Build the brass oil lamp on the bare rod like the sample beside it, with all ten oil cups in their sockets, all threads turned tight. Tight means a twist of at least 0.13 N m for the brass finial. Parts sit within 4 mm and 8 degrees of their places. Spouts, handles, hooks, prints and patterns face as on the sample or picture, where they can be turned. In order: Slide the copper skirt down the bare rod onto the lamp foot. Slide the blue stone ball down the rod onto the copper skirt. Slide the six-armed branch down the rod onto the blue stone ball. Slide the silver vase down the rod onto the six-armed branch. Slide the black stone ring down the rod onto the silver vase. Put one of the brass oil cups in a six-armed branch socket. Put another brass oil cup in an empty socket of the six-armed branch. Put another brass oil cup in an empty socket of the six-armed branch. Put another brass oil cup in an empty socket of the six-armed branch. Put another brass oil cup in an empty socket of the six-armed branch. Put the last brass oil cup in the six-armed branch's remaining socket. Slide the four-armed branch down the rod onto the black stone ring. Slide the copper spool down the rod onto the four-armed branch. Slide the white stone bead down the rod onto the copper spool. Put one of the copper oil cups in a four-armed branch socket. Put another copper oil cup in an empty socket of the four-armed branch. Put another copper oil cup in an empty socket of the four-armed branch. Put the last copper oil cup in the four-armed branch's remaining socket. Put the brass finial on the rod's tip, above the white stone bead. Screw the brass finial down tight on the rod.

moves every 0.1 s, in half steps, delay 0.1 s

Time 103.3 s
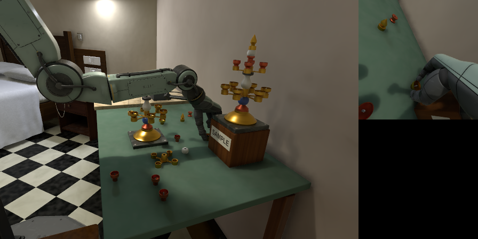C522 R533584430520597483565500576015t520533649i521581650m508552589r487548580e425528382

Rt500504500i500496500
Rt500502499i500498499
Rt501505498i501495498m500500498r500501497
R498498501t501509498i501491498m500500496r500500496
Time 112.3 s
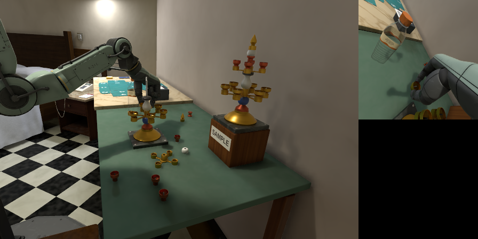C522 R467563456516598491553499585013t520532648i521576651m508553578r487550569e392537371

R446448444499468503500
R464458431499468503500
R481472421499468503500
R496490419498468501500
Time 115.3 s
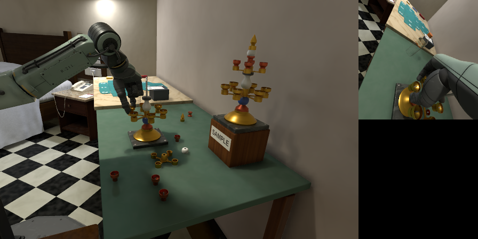C522 R458559429518598499510499600026t520524649i519586650m508552583r487549574e380536363

Rt500502500
Rr500500502
Rm500500502
R500498500t500501500
R497486499502504503500t500503500i500497500m500501500
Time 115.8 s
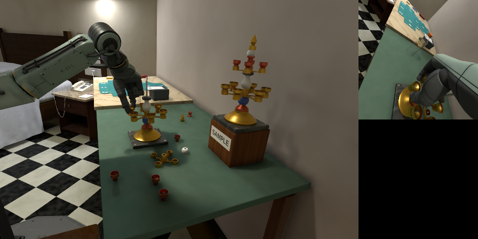C522 R458559429518598499510499600024t520526649i520586650m508552589r487549579e380536363

R492472495503510510500t500501500i500499500m500501500
R486460485505516516500
R483454475507522519500
R487462466508526521500
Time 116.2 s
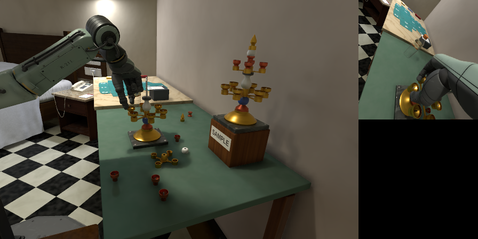C522 R455552426510600501519497598022t520528649i520585650m508553589r487549579e380536363

R497474455508526521500
R510488443507526519500
R524502435507528519500
R535514430507530519500
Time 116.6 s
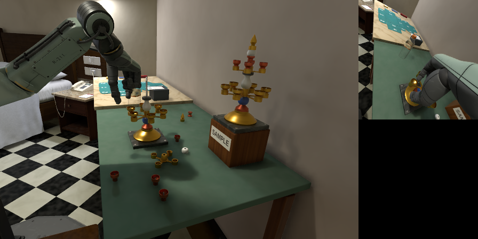C522 R455547416495600507540495592022t520528649i520585650m508553589r487549579e379536365

R544522430506530518500
R550528435505530516500
R551532444506530515500
R551536453507530512500
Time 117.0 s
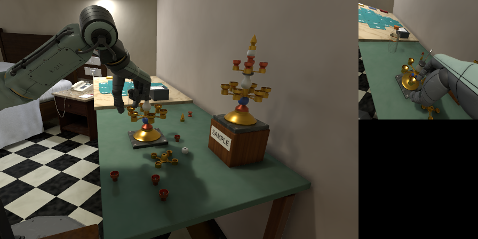C522 R464552402484597516560497580022t520528649i520585650m508553589r487549579e383537367

R552538462507530512500
R553544468509530511500
R557548471511530510500
R557554471511530510500
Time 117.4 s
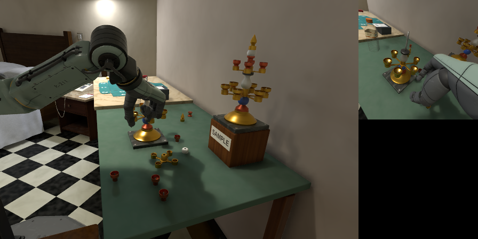C522 R476561394479594527577498564022t520528649i520585650m508553589r487549579e388537366

R556558469511530510500
R553560468511530507500
R546558472512530505500
R534548482509524504500
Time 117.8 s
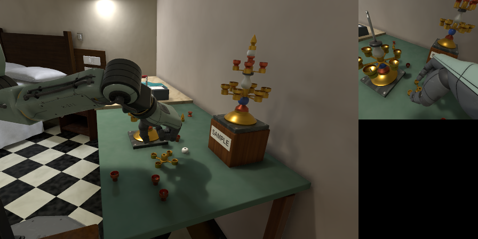C522 R488573388479589541589500545022t520528649i520585650m508553589r487549579e392537365

R519534489507516503500
R507518496503510501500
hold
hold
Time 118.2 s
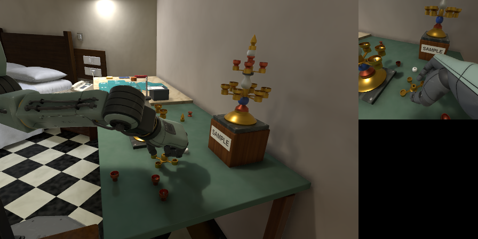C522 R491579386482586547594500535022t520528649i520585650m508553589r487549579e392537365

hold
R504508507t500501500i500498500
R506518510t499504500i500495500
R507522512
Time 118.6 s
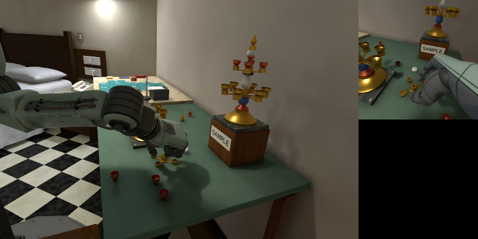C522 R492580387482586547594500535021t520528649i520584650m508553589r487549579e392537365

R504524511t500504500i501495500
R502524508t500504500i500495500
R500520507500498500500t500504500i500495500
R499510503t500504500i500495500
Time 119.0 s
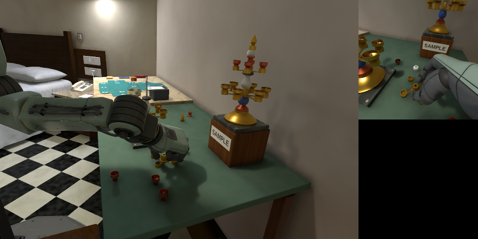C522 R493585389482586547594500535014t519533649i521579650m508553589r487549579e392537366

Rt500504500i501495500
R500500500t500504500i501495500
Rt500504500i501495500
Rt500503499i500497499
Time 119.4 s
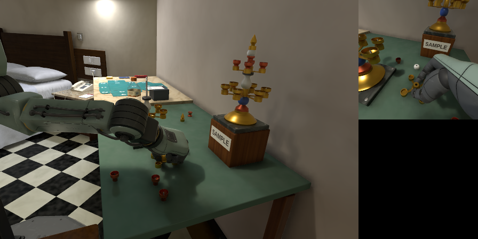C522 R493586389482586547593500536007t519537649i521573651m508553589r487549579e392537365

Rt501507498i501492497m500500497r500500498
Rt501512496i502488495m500500496r500500496
hold
R500496500t501513497i502488497m500500496r500500497
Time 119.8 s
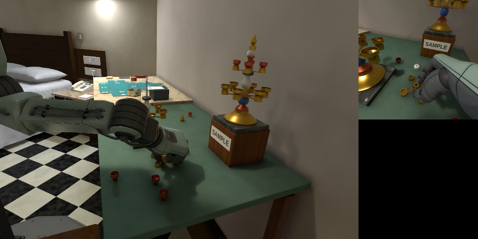C522 R493586389482586547593500536005t520538648i521571650m508553587r487549577e392537365

R498484501m500500496r500500497
R498466504501498502500m500500496r500500497
R493440509m500500496r500501497
R489418513500496504500m500500496r500501497
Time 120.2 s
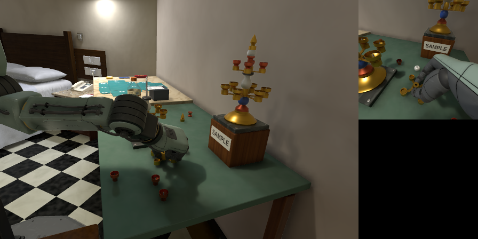C522 R492581390481586547593501536005t519538649i522572650m508553581r487549573e392537366

R484408521501494506500
R483404526503496505500i502488496m500500497r500501497
R480406533503496505500
R479408538
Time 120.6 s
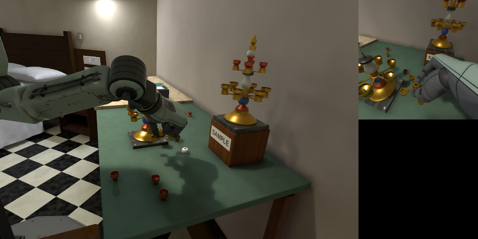C522 R489564394478586547592503539005t519538649i522572650m508553578r487550570e393537366

R476410542m500501499r500501499
R477412547
R478414548
R478416553502498499500
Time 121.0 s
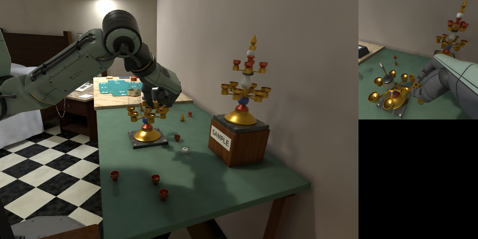C522 R483541405476585547592504539005t519538649i522571650m508554576r487551568e397536366

R478420557502496499500
R477426560
R476444561501500497500
R474468558500502496500
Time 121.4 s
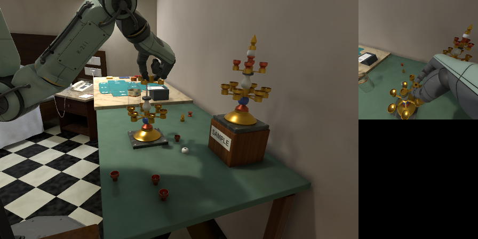C522 R478526416476585546591503541005t519538649i522571650m508554576r487551568e402536368

R478492541500504496500
R487508522500504496500
R495508508
hold
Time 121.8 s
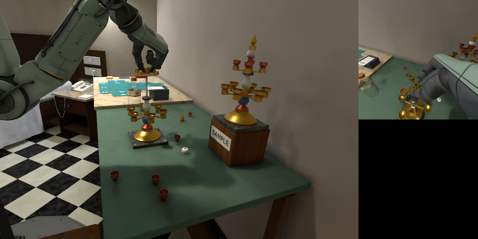C522 R474523425481587546592500538005t519538649i522571650m508554576r487551568e399536369

Rt502512496
hold
R500500500
R502506499501492502500
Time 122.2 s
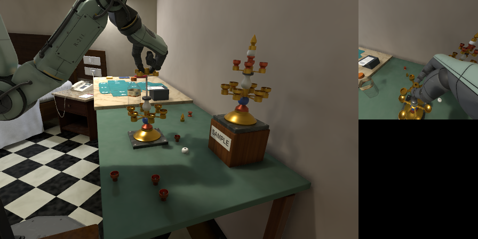C522 R474524425481587546592500538005t520538648i522571650m508554576r487551568e398536369

R504512500501486502500
R504516500500490500500
R500522500
R497538499
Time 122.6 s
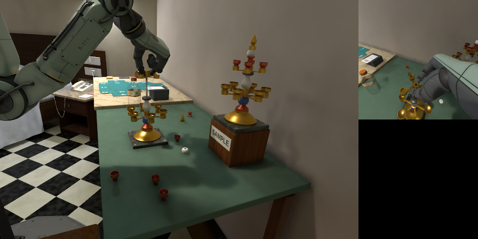C522 R474526425477586545590501545005t520538648i522571650m508554576r487551568e399536369

R499554498
R500562500
R500558500
R500542500500500500500
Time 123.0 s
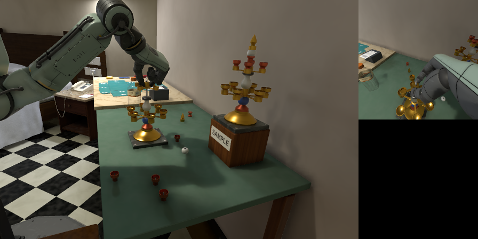C522 R474539425477586545589501545005t520538648i522571650m508554576r487551568e390537367

R500524500
hold
R500500500
hold
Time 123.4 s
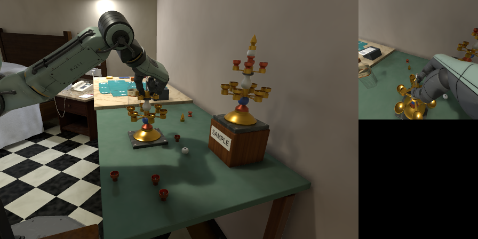C522 R474544425477586545589501545005t520538648i522571650m508554576r487551568e388537367

hold
R500500500500494500500
R501500502500488500500
R503500501500490500500
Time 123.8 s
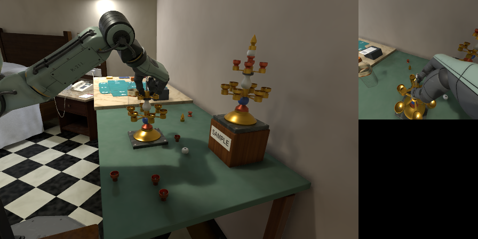C522 R474544425475586544587501549005t520538648i522571650m508554576r487551568e390537367

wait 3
Rt501507498i501495498
Rt500499500i500499500
Ri500501500
hold
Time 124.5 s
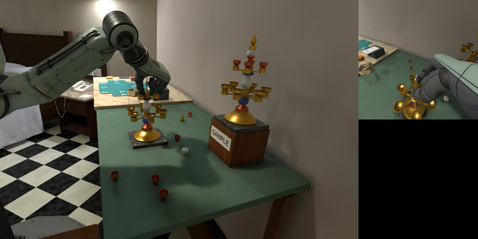C522 R474544425474586543587501550007t521536649i522572650m508554576r487551568e391537367

Rt500499500i500501500
Ri500501500
Rt500495500i499505500m500500501r500500501
Ri499507500m500501504r500498505
Ri499506500m500498508r500499506
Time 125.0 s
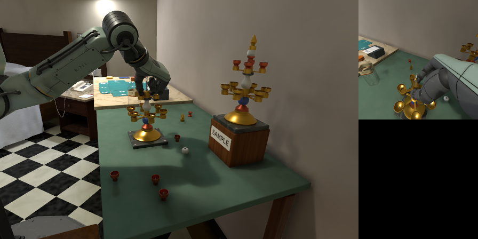C522 R474544425474586543587501550014t520532649i521577650m508554577r487551570e391537367

Rt499500500i499503500m500496507r500499507
Rm500499507r500499506
Rm499501506r500499505
Rr500499503
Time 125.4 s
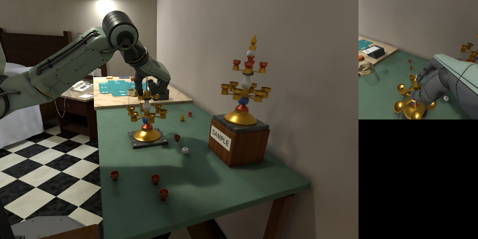C522 R474544425474586543587501550015t519532649i520580650m508552587r487549578e391537367

hold
Rm500500501
R501494497t500497500i499503500
R505482492500502500500t500496500i499504500
R513474487498506501500
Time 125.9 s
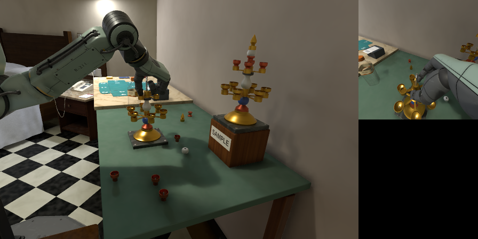C522 R475543425474586543587501550018t519530649i520582650m508553589r487548579e391537367

R521468485498510501500
R532470491498512501500
R540480502498514501500
R552496518498518501500
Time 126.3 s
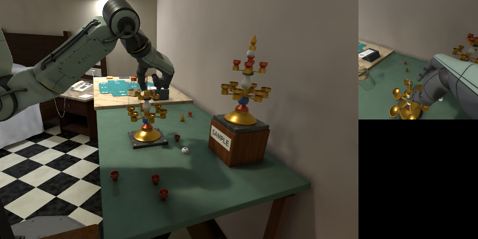C522 R480537423477587544590502543021t519528649i520584650m508553589r487548579e398536368

R561510536497522499500
R561522555498526497500
R554528571498528497500
R542534582498530497500
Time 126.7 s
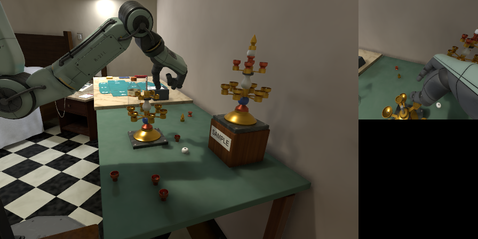C522 R494540432485587546596502526021t519528649i520584650m508553589r487548579e404535372

R533536587497530495500
R526540587495530496500
R523544586496528498500
R522548587499526498500
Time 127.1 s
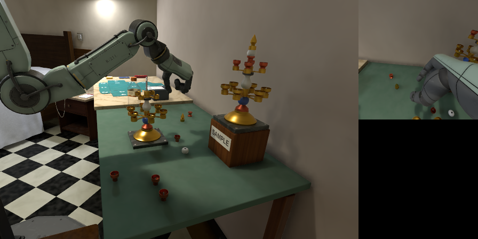C522 R501547448495589546600501507021t519528649i520584650m508553589r487548579e406534377

R522550584499526498500
R523552582498526497500
R523554582499524498500
R524554579497524499500
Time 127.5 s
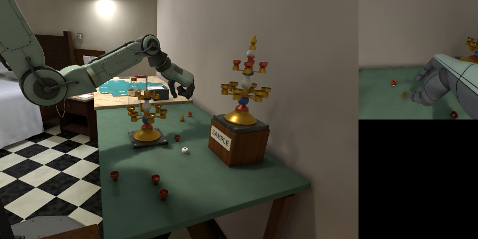C522 R506557467505590544599501487021t519528649i520584650m508553589r487548579e411532387

R523554575497524499500
R520552569499522498500
R518550561499520498500
R516546554497520499500
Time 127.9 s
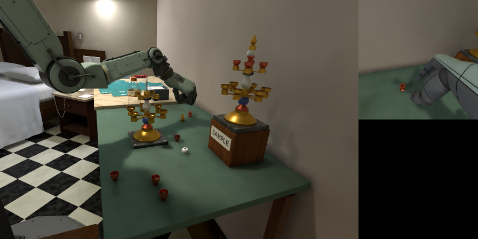C522 R512571485513590541595500469021t519528649i520584650m508553589r487548579e419524404

R512538539498518501500
R507528524500514500500
R503516510500508500500
R499504503500504500500
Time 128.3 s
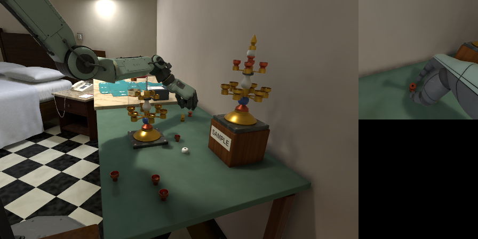C522 R515578493518591539591500458021t519528649i520584650m508553589r487548579e423519412

hold
hold
R505510501t500502500i500498500
R511520503t500506500i501494500
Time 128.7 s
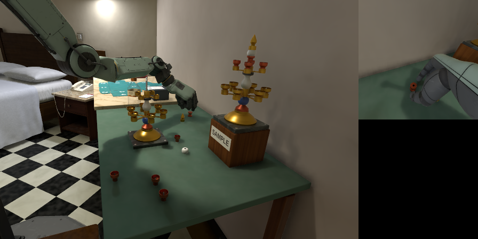C522 R515578493518591538590500456021t519528649i520584650m508553589r487548579e423518413

R514524503
R513526502t500505500i501494500
R508526502t500504500i500494500
R504520502t500504500i500494500
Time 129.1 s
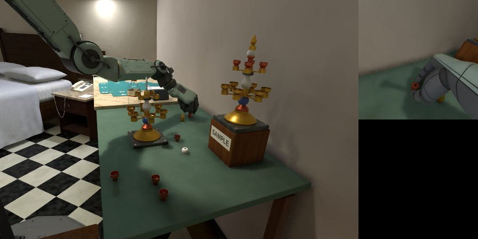C522 R517584494518591538590500457012t519534649i521578650m508553589r487548579e426516415

R501512502t500504500i500494500
Rt500504500i501494500
Rt500505500
Rt500504499i501495498
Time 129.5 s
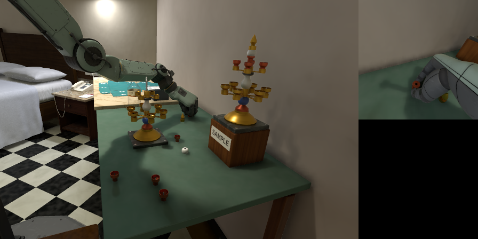C522 R518586494518591538590500456006t520537649i521572651m508553589r487548579e427515416

Rt500508497i501491496m500500497r500500497
Rt501513496i502487495m500500496r500500496
Rt501512497i502490497
Rt501507498i501495499m500500496r500500497
